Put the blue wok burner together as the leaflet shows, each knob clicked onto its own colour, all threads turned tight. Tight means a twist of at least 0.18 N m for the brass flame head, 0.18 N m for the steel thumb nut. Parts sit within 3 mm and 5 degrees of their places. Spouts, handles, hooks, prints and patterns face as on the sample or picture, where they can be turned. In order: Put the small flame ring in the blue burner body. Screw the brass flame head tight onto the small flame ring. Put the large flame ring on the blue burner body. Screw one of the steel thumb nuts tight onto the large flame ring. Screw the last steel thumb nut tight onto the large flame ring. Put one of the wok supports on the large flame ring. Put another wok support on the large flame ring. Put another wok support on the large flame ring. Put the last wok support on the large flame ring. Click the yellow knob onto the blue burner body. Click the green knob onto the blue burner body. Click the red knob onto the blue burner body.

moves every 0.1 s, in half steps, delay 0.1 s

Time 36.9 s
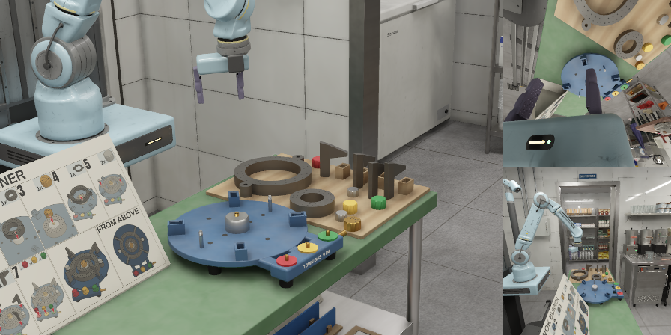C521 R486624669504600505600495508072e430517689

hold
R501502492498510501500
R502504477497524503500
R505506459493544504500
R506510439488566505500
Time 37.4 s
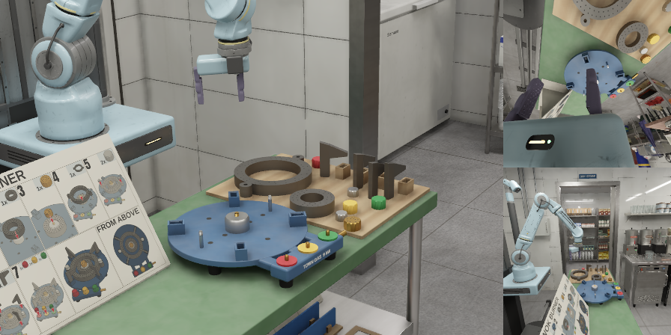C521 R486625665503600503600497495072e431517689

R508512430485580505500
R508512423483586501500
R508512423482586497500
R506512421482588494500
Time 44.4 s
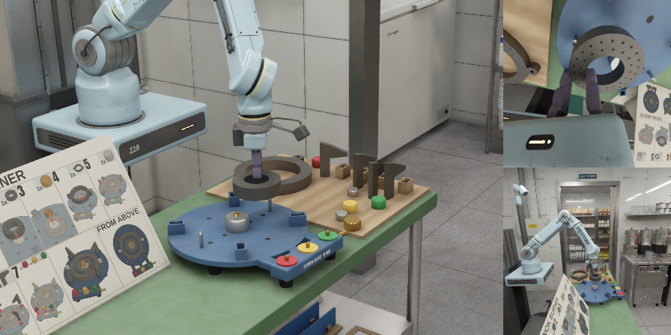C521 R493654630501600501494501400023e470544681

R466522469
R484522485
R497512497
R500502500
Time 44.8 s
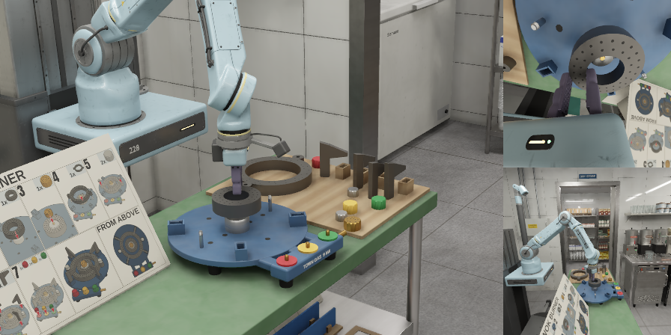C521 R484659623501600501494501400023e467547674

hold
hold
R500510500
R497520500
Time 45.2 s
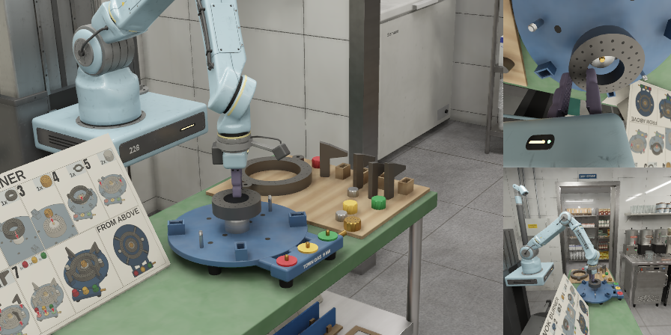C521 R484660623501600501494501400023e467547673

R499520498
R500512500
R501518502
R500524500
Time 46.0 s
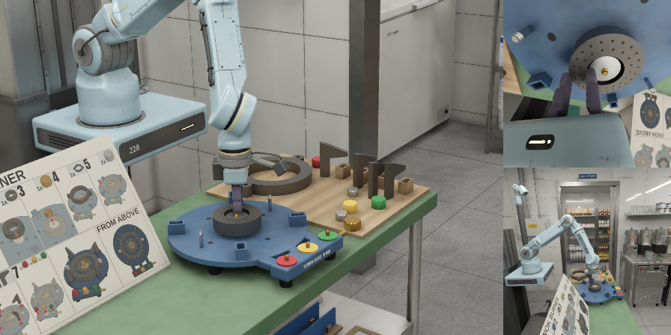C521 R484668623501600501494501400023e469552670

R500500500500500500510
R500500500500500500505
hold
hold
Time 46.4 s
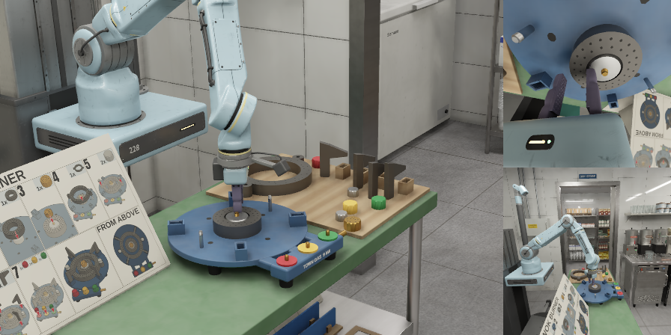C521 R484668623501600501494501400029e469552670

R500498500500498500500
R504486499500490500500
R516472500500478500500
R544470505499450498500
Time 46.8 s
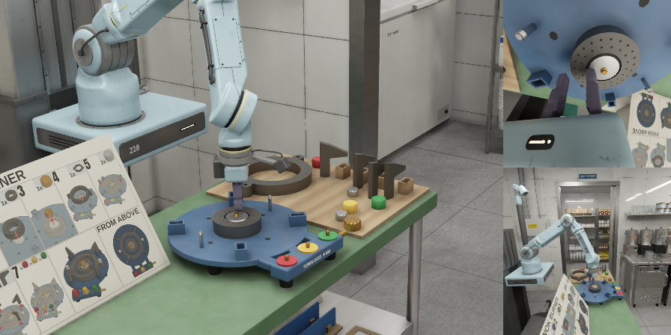C521 R485666622501600501499501400028e468552670

R573476509499424498500
R590486510498410501500
R597492512498404501514e515520495
R600498512500402500500
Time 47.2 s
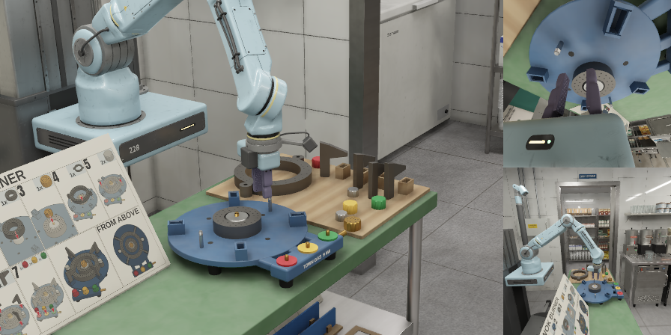C521 R501661625501600500554500416029e470551672

R596502510500404500500
R600510512500402500500
R597514512500404500500
R597520512500402500500
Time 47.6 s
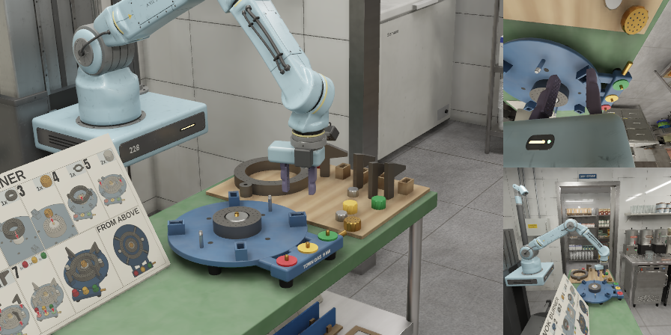C521 R522662627500600500597500474042e474559670

R593526510500404500500
R580536511500412500500
R563542506499422498500
R538540504499442498500
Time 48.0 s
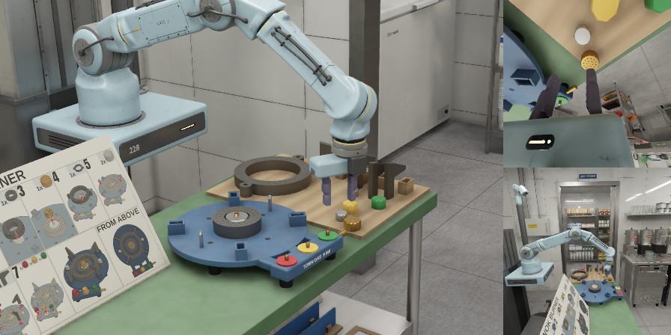C521 R541668630500600500591500541042e481574668

R518532503502462499500
R506518500502480499500
hold
R500500500
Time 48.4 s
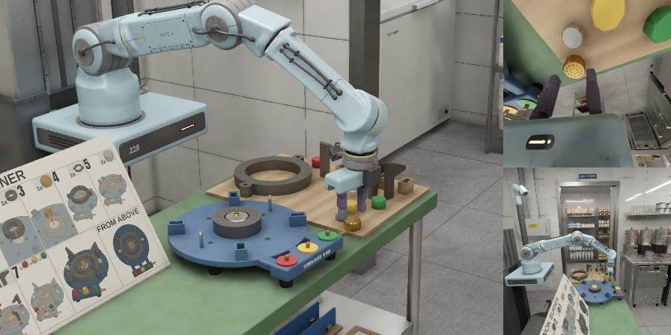C521 R545674630500600501578499563042e484583666

hold
R500502500
R499512498
R499524498
R500528500
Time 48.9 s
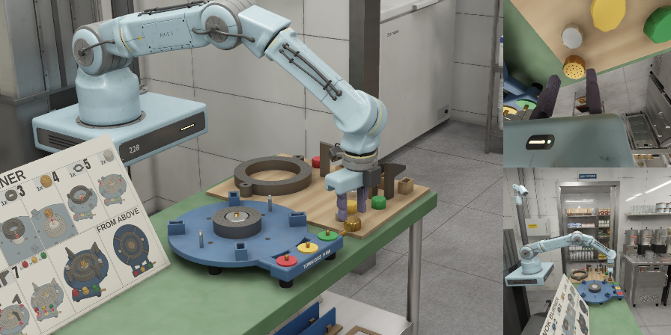C521 R545675630501600501578499562042e484584666

R500524500498500501500
R500518500
R500510500500500500460
R499504498500500500460
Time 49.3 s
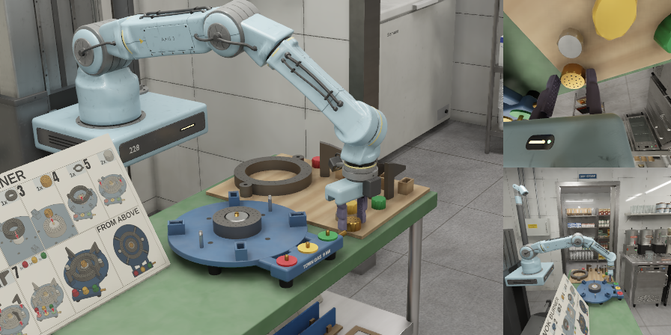C521 R545680630500600500578500562042e485587666

R497502497500500500460
hold
hold
hold
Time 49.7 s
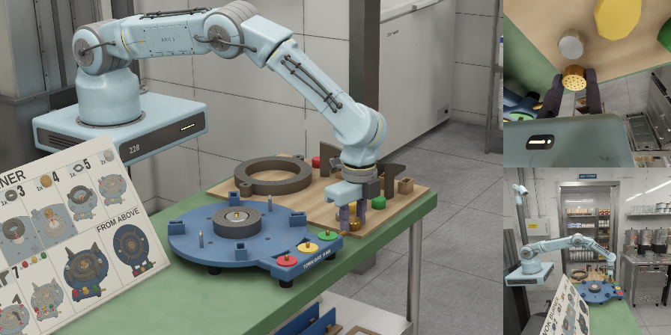C521 R544681629500600500578500562034e484588666

hold
hold
R498484501500498500500
R497468500500490500500
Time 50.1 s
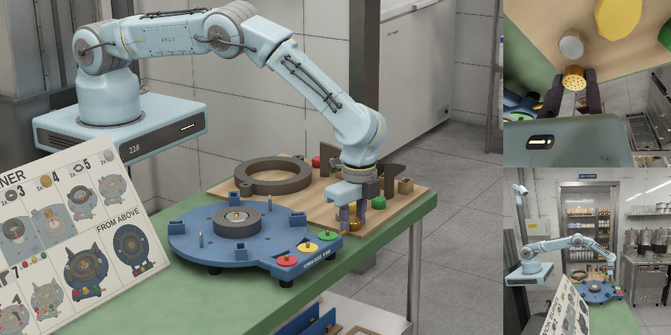C521 R544680630500600500578500562034e484588666

R483452496500462500500
R467448492500434500500
R448452489500416500500
R433460486500406500500
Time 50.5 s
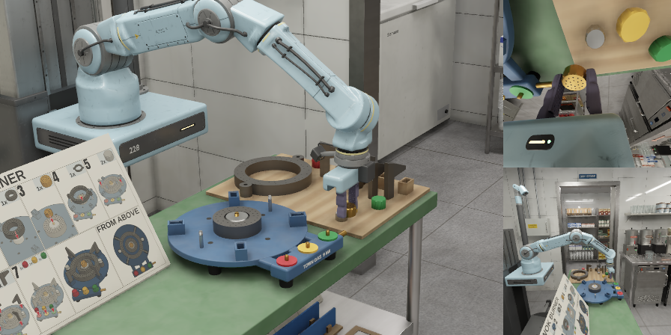C521 R539671628500600500552500586034e480579664

R426472484500406500500
R423478484500406500500
R423482484501404502500e427464460
R421484481500404500500
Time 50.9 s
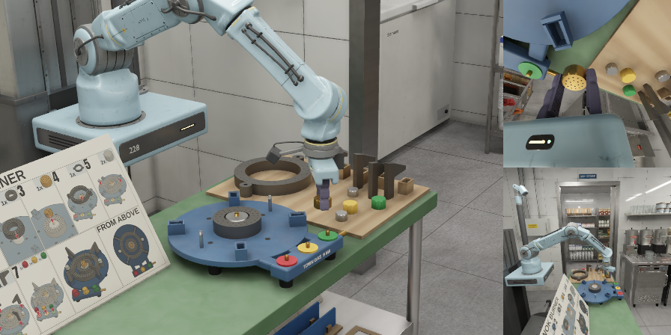C521 R523665625500600500483500599034e467567657

R421490481500406500500
R420492484500404500500
R419494482501404502500
R421494481502406499500
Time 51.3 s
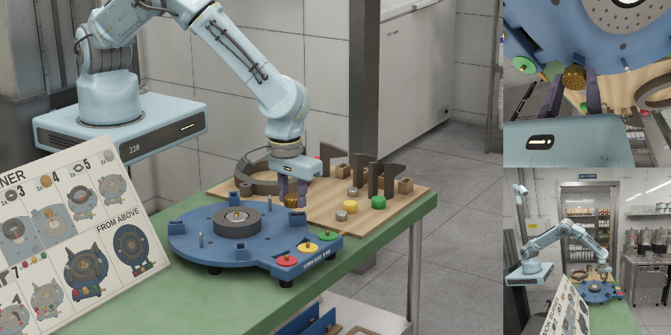C521 R506663621500600500422500563034e451561650

R419496482502404499500
R422498482500406500500
R429502484500412500500
R440504488501428502500
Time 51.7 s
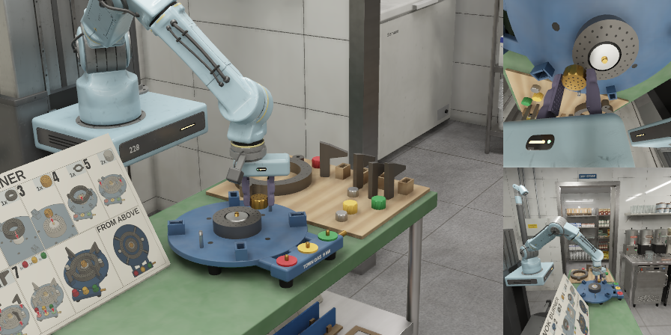C521 R489662617501600500400501497034e434558644

R455506491501444502500
R472506492500462500500
R485506497500480500500
hold
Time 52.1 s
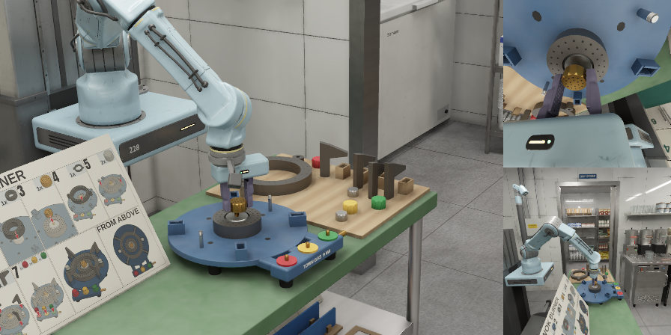C521 R480664615500600500408500461034e425558641

hold
hold
R502502499
R500508497
R500510497
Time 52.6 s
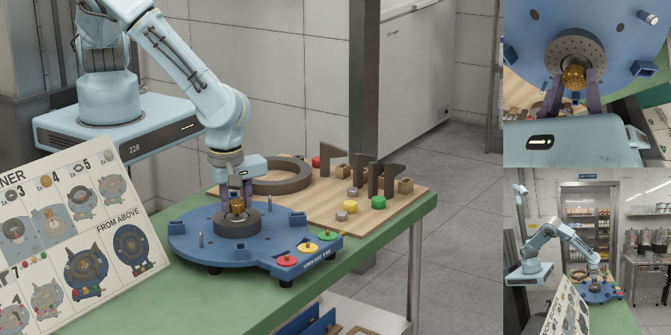C521 R480664615500600500408500460034e425559641

R500510500
hold
hold
R498502504500528500500e500498503
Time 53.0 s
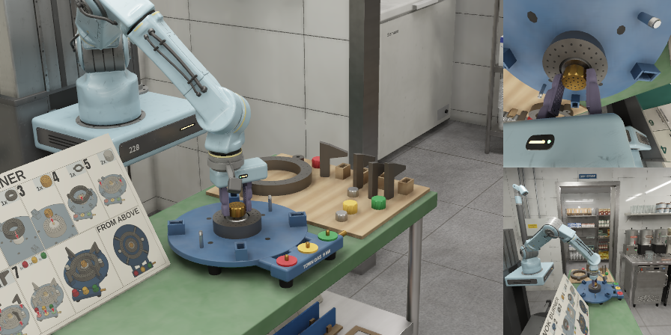C521 R480666615500600500408500460034e425560641

R498500510500560500500
R498500513500584500500e532474522
R500500516500598500500
R503500516500604500500
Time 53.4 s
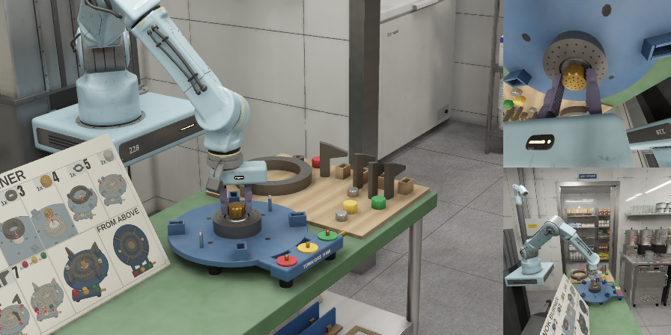C521 R480666617500600500400500508034e428557643

R507500515500606500500
R509500513500610500500
R512500511500610500500
R513500510498608501500
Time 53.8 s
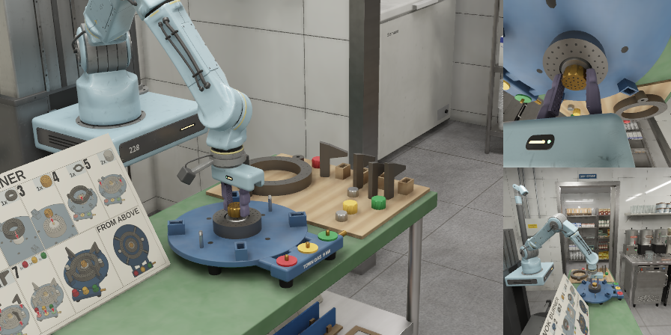C521 R481666620501600500436500577034e436553648

R515500505498610501500
R515500503500610500500
R516500500500608500500
R516500497500610500500
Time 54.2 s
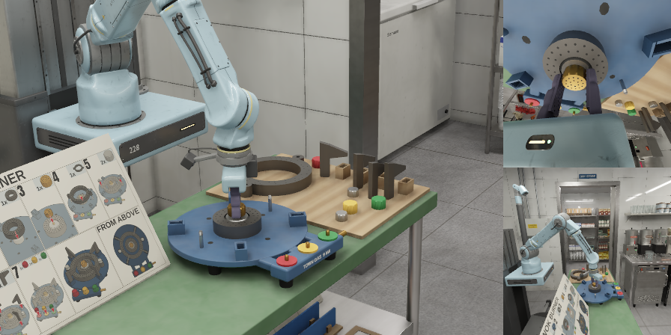C521 R484666621500600500512500599034e445551654

R513500494500610500500
R512500490500610500500
R511500488500610500500
R507500486500608500500
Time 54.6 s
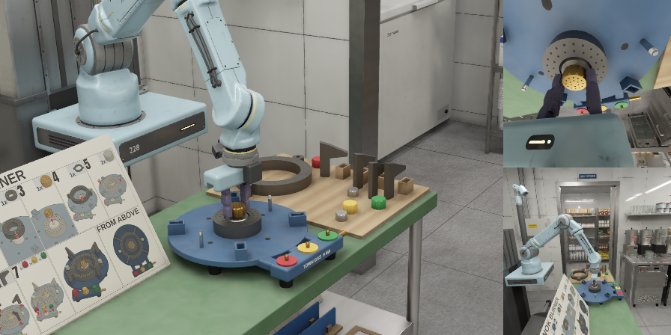C521 R487666619501600500581499559034e454551659

R504500486500610500500
R500500484500610500500
R498500486500610500500
R495500485500608500500
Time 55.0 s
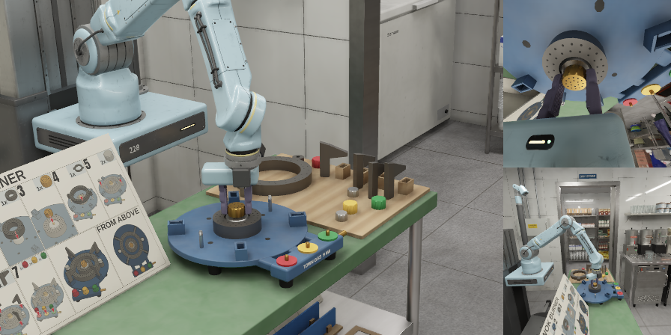C521 R488666616501600500598499480034e462553663

R491500487500608500500
R488500489500608500500
R488500492500608500500
R485500495500608500500
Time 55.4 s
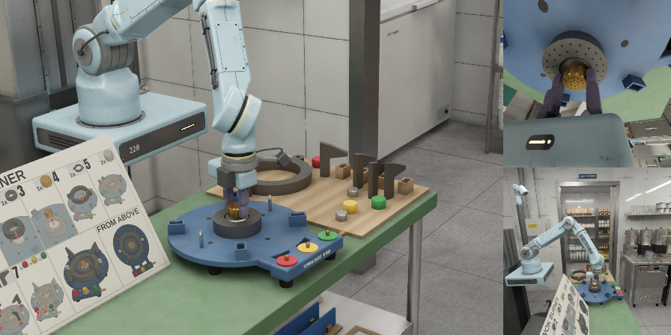C521 R486666613501600500553500415034e469556667

R485500497500608500500
R484500500500608500500
R484500503500610500500
R485500507500610500500
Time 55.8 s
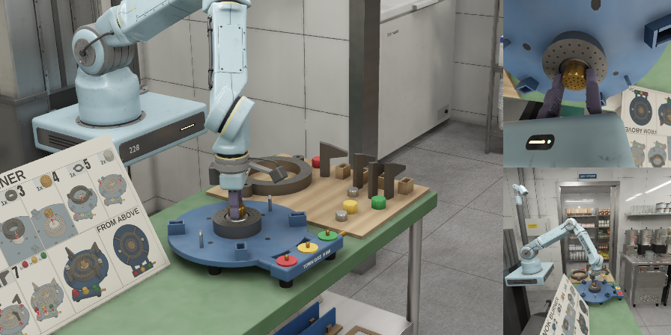C521 R483666612501600500474500403034e476560672

R488500510500610500500
R489500512500608500500e529520525
R493500514500606500500
R495500512500594500500
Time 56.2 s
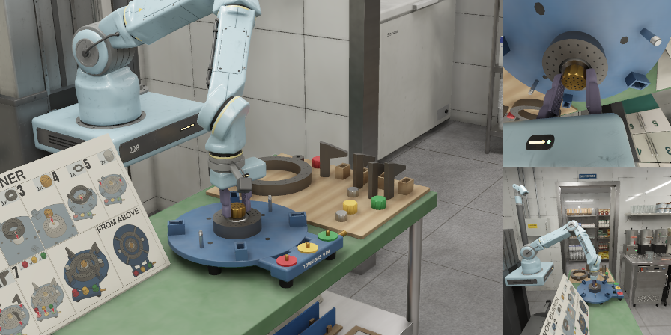C521 R480666615501600500412500453034e483564677

R499500511500576500500
R500500506500544500500
R500500503500516500500
hold
